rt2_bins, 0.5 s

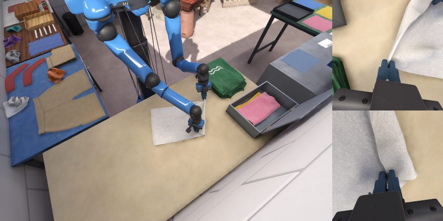R 672 24 820, 14 9 -99, 84 51 16, 8. L 526 191 907, 31 -2 -95, -39 -91 -11, 3. Base. Camera 950 -338 1792, -47 23 -85, 53 85 -6

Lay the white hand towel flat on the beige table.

0 130 129 129 130 124 128 240 128 128 128 128 128 128 242 128 128 128
